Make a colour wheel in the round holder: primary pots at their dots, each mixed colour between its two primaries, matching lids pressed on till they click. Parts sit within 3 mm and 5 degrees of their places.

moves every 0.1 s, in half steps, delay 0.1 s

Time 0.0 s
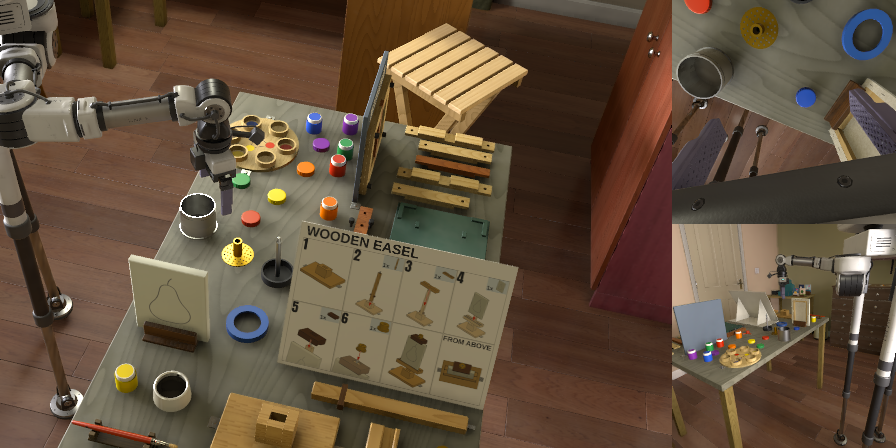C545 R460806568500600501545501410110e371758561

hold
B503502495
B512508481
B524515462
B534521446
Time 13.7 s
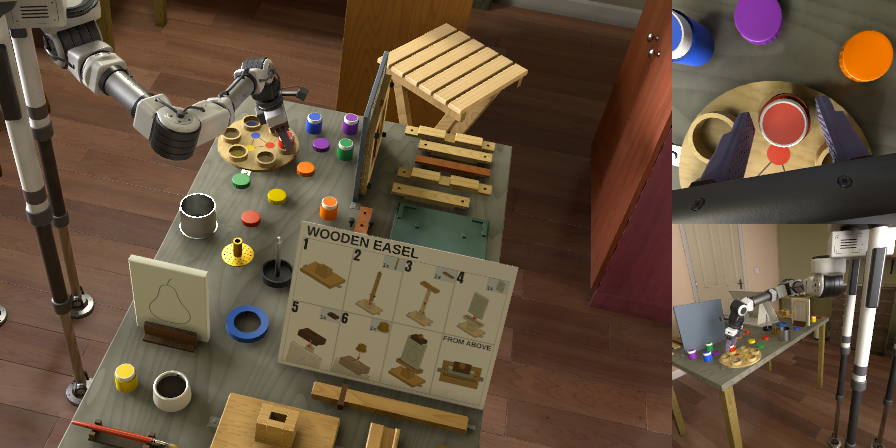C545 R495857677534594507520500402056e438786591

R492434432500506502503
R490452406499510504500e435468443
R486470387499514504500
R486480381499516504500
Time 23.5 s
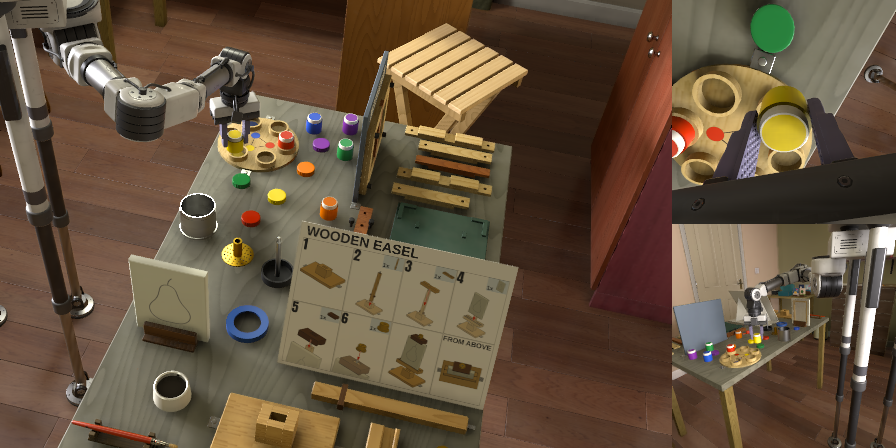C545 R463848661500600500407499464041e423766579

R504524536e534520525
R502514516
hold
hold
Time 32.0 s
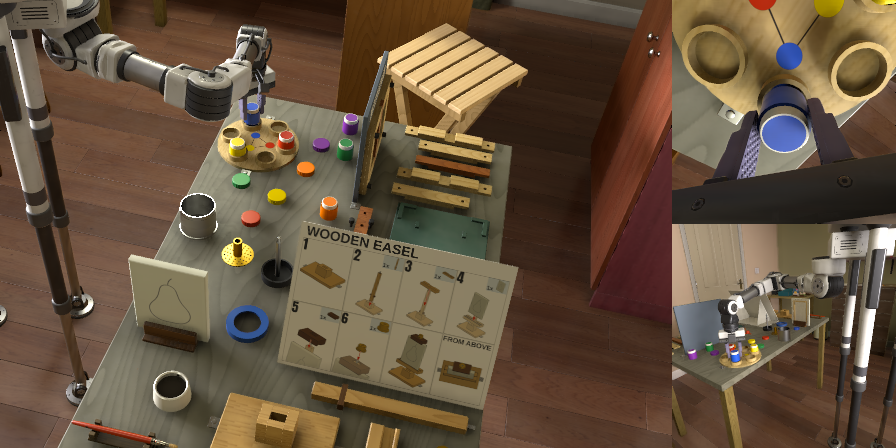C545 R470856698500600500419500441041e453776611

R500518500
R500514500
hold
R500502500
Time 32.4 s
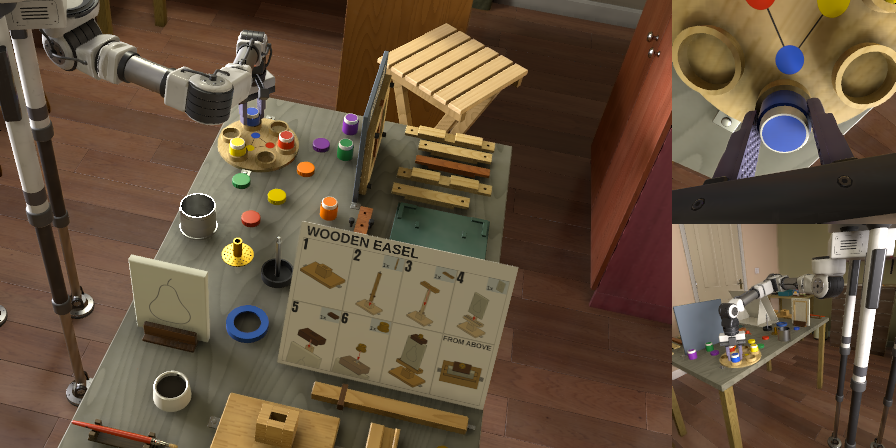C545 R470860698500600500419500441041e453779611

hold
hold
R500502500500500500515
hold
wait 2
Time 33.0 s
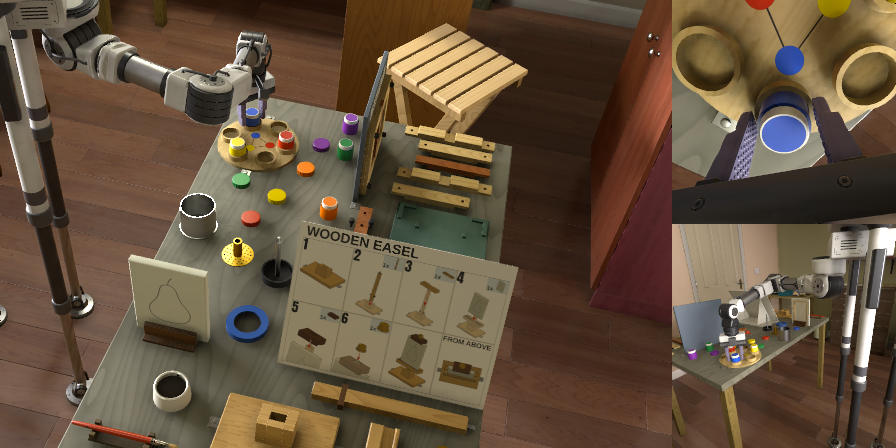C545 R470860698500600500419500441056e453779611

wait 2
R500488500
R500466500
R508454487500502500500
R521456464500504500500e484464474
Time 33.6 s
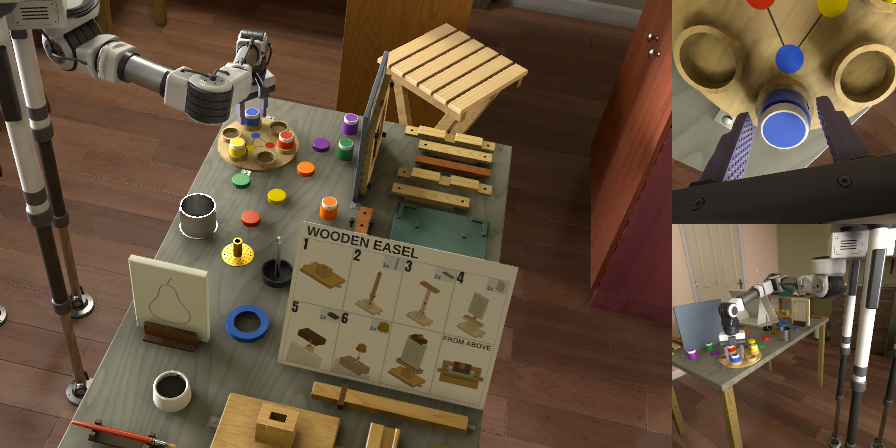C545 R470858698500600500419500441056e453778611

R535468438500508500500
R546476418500512500500
R552486405500518500500
R555490400500522500500e455488444
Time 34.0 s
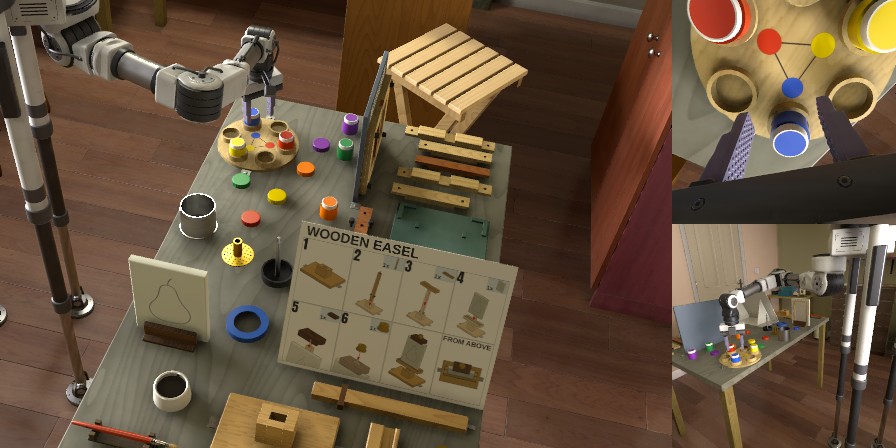C545 R476850687500600500416500445056e448772603

R555496400500522500500e458492452
R555502400500524500500e461498457
R555506398500524500500e464500463
R553508399498526500500
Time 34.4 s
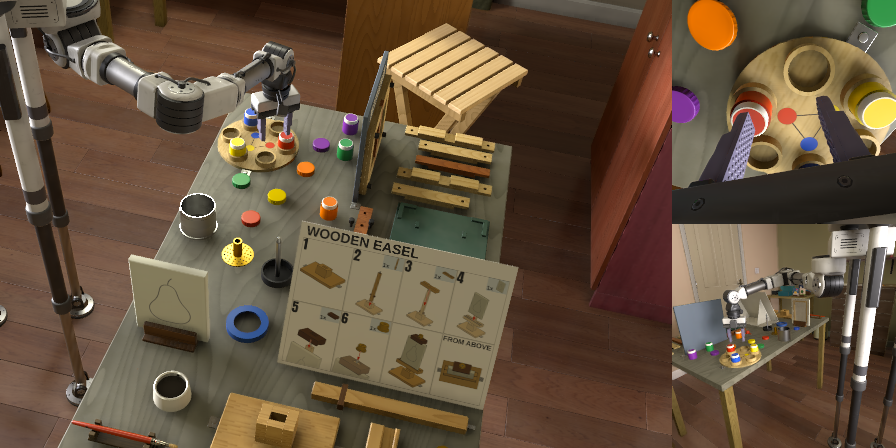C545 R488849667500600501409500458056e440771592

R551506399498526500500
R551504399500526498500
R549506397500524498500e477502479
R549504397500524500500
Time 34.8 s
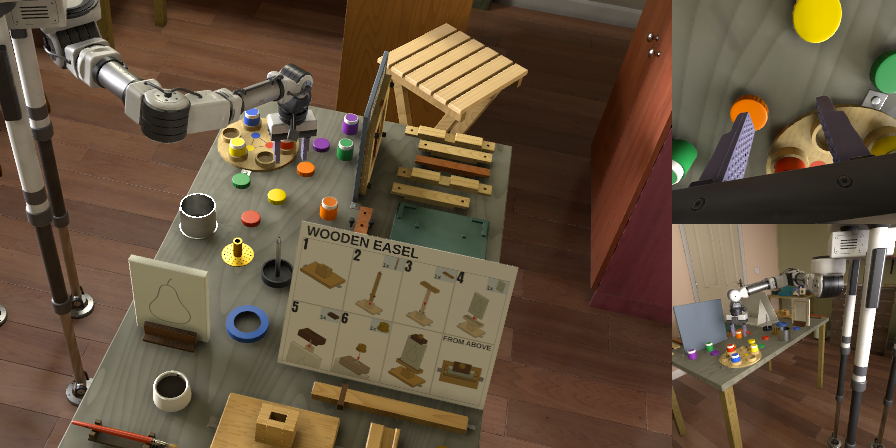C545 R498851647500600500403500475056e433773586

R553502401500522500500
R560500406500522500500
R565498423500518498500e518506513
R569496451498514498500
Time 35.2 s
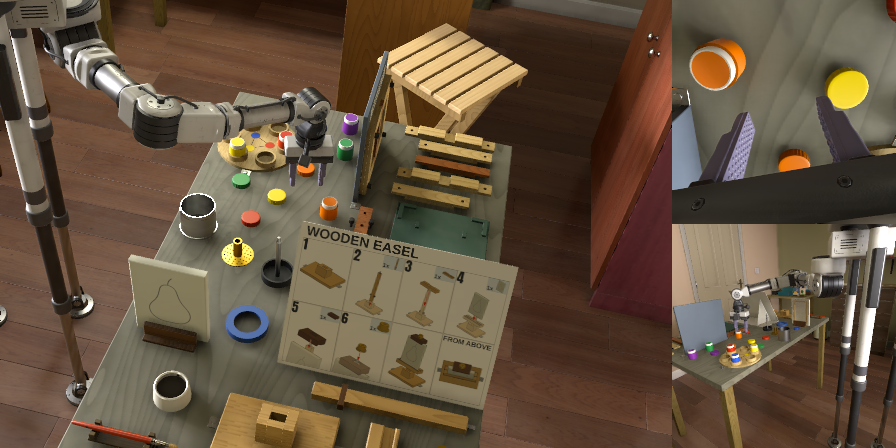C545 R509851627500600501400500491056e431774584

R561500476498508498500
R545508491
R524510496
R510506500500500500500
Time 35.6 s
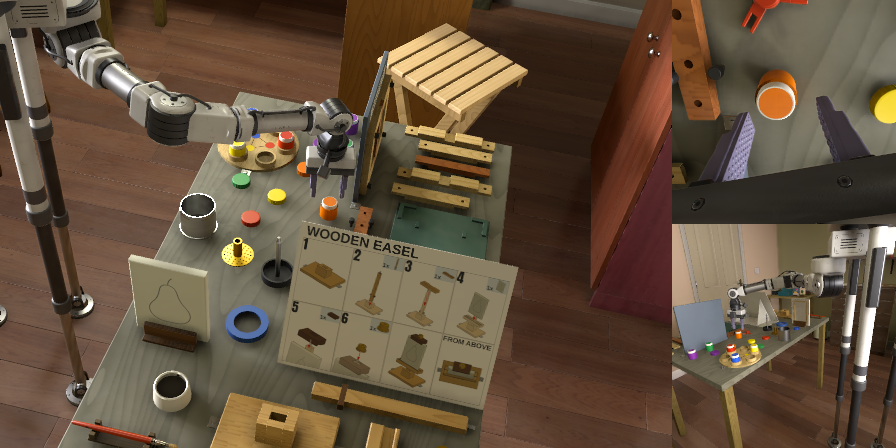C545 R521852620500600500400500498056e437776589

hold
hold
hold
R500512498
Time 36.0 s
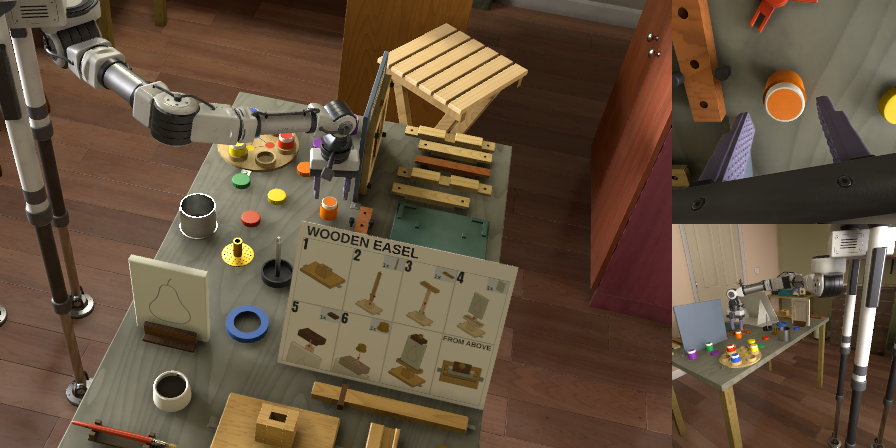C545 R522853620500600500400500498056e438777591

R497524496
R497536496
R499538496
R500536498e503512504
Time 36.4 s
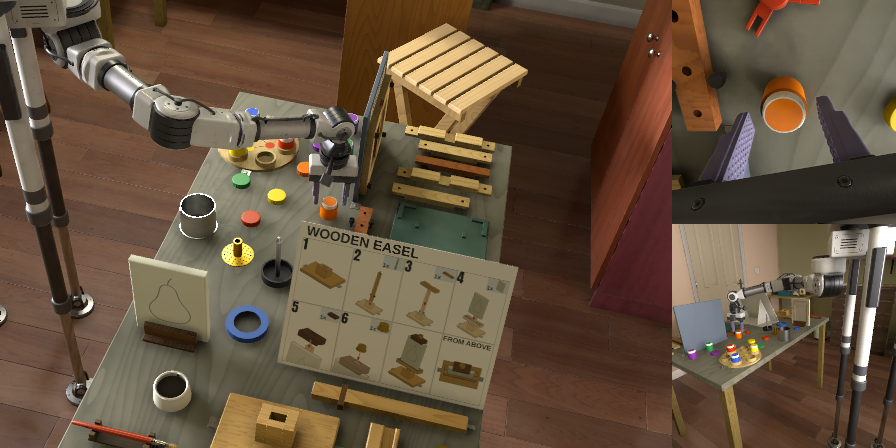C545 R522857619500600500400500498056e438779590

R500528500500500500482
R500516502
hold
hold
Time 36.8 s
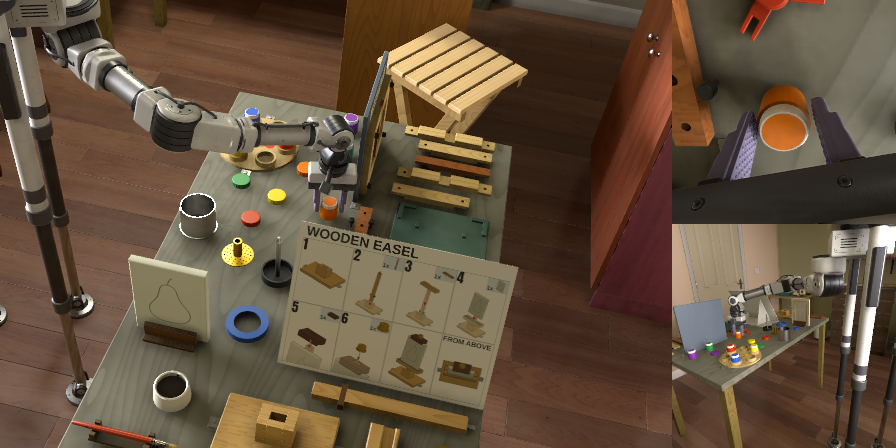C545 R522862619500600500400500498042e439781591

R500500500
hold
R500500500500500498496
hold
R500500500500500500500
hold
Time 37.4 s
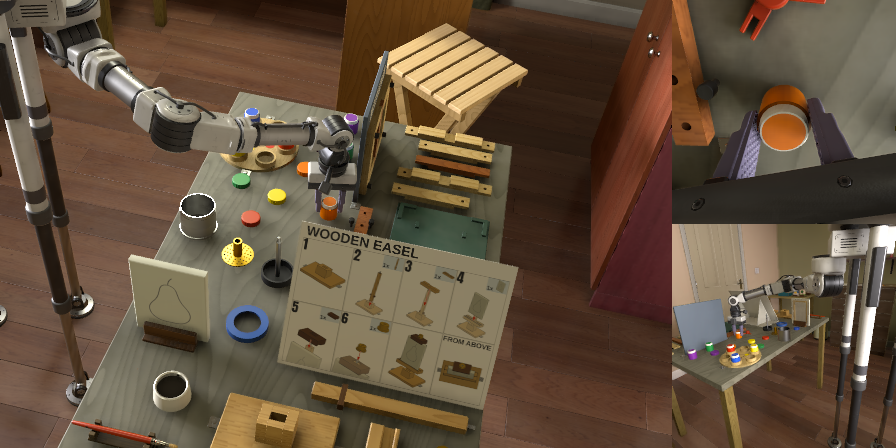C545 R522862619500600500400500498041e438781591

hold
R498478500
R492454501500498500500
R469436509500494500500
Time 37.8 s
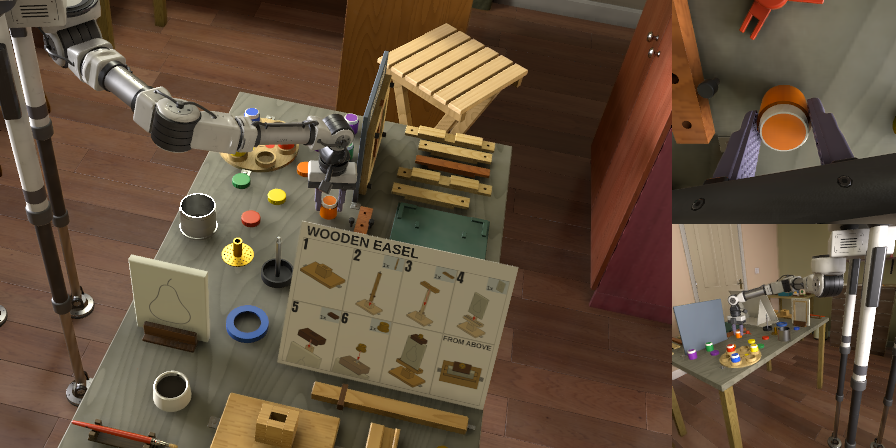C545 R522860620500600500400500498041e438781591

R442440517500492500500
R413458528500490500500e442460452
R398480536500488500500e440466455
R394494549500486502500e448474464
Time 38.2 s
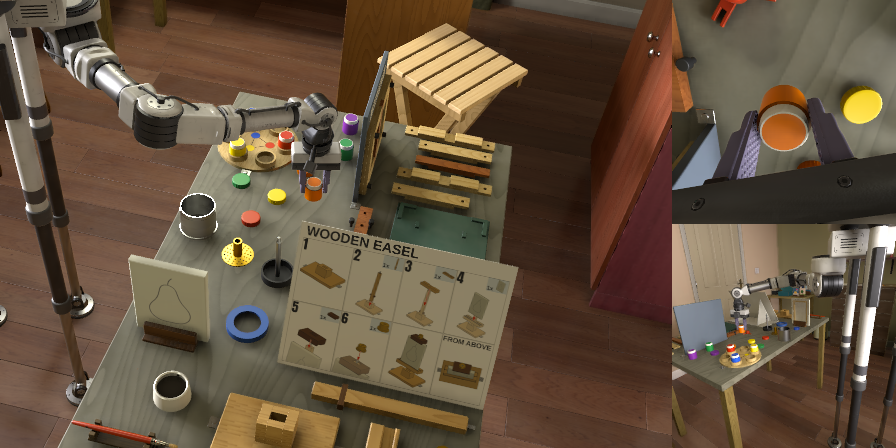C545 R509850623501600500400501492041e431774584

R402496562500484502500
R415496578500484502500
R427496592500484502500
R445494604500486502500e525492516
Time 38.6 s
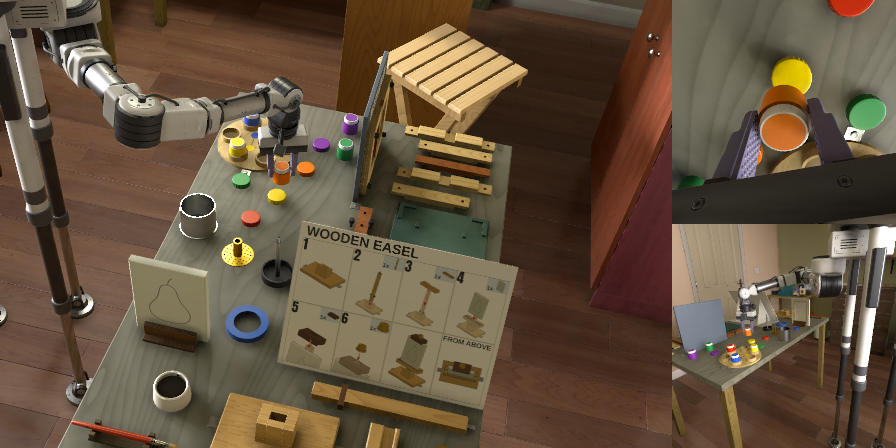C545 R491849636501600500402501482041e423770579

R458496610500488500500e541492528
R471502600500490500500e548500535
R481510584500492500500e546508535
R490518554e532514525
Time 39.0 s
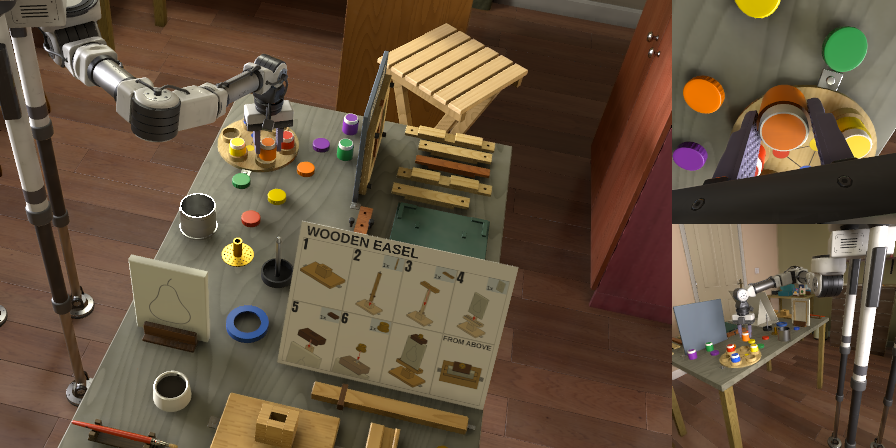C545 R483849657500600499404500474041e430769584

R495522531502498500500e519512515
R498516512
hold
hold
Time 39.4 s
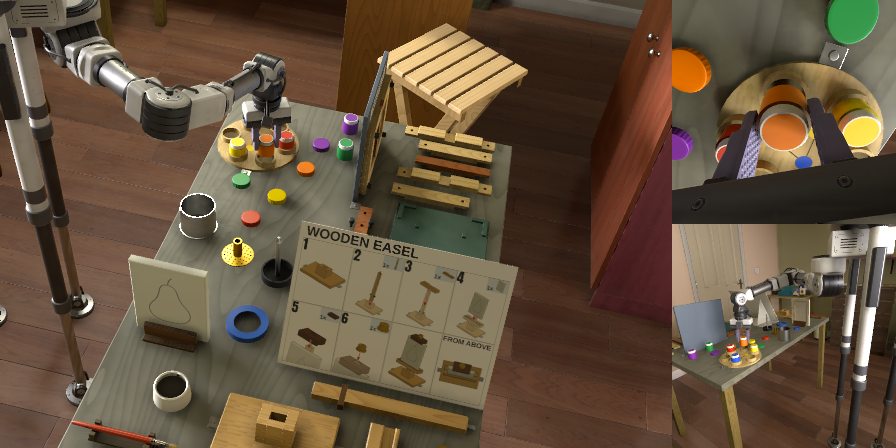C545 R481852663500600500404500472041e435771587

hold
R498508500
R498518500
R498522500
R500518500
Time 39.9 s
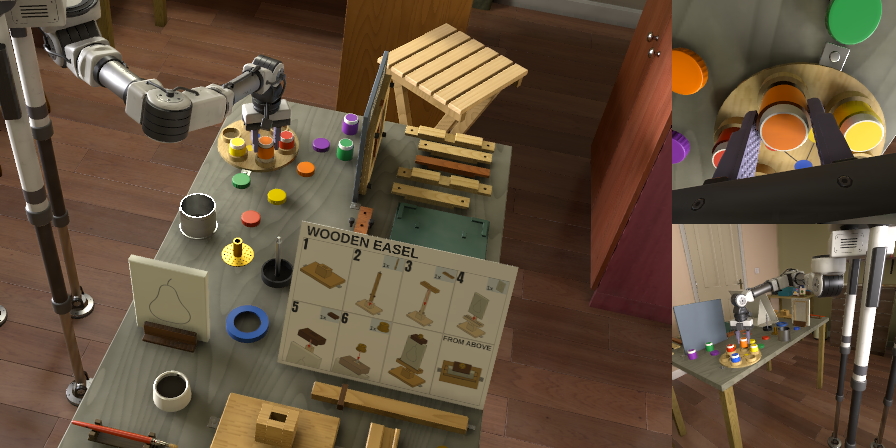C545 R481855663500600500404500472041e435773587

R500518502
R500520500
R500518500
R502514498
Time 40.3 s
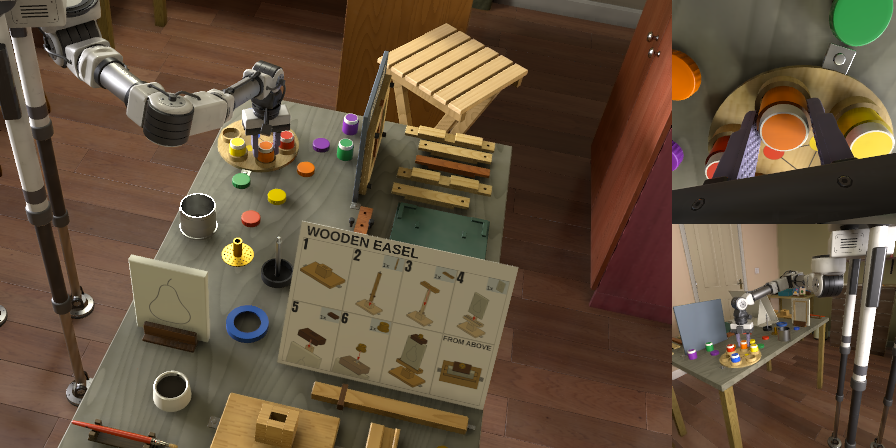C545 R481859663500600500404500472041e435775588

hold
R500502500
hold
hold
R500502500500500500515
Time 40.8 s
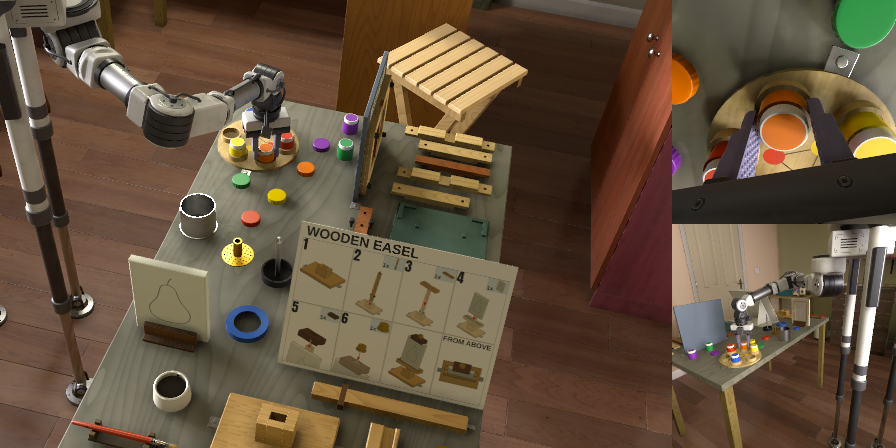C545 R481860663500600500404500472041e435776588

hold
hold
hold
hold
hold
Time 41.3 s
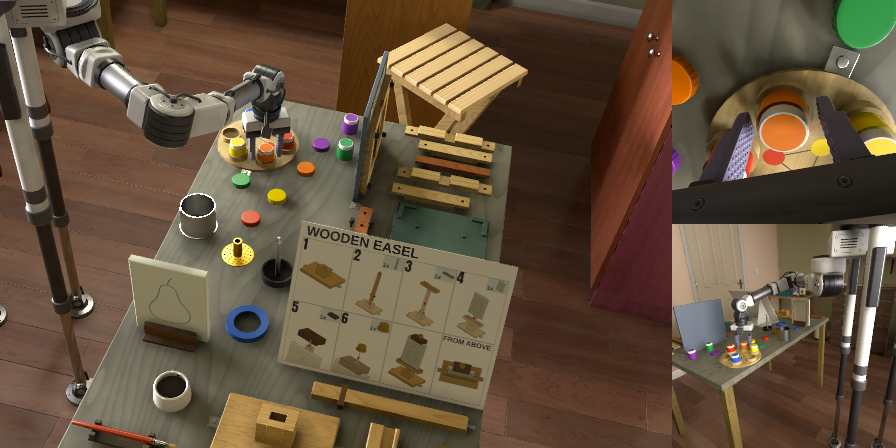C545 R481860663500600500404500472056e435776588

R500486500
R500460500e495474497
R506434501498496500500e500460502
R517418503496486501500e505448509
R538428510494476499500
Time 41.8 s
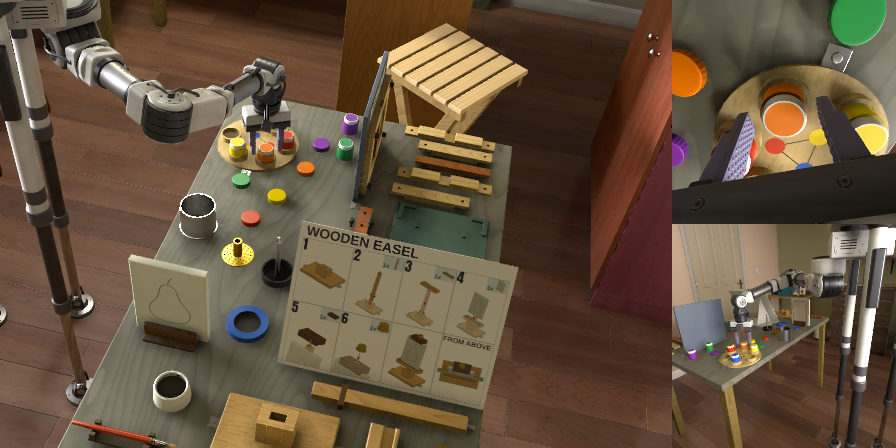C545 R482853663500600500404500472056e435772588

R561462515491468497500
R578488518491464495500
R580500518491462495500
R577500516491462493500e540496548
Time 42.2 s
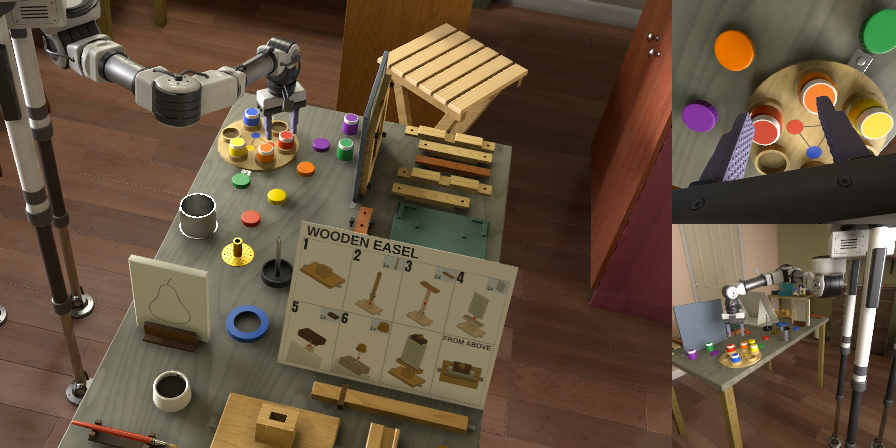C545 R492844665503600495412500453056e441767594

R575500517491460493500
R575500517491460491500
R573502517493462491500
R575504517493462491500e527504540
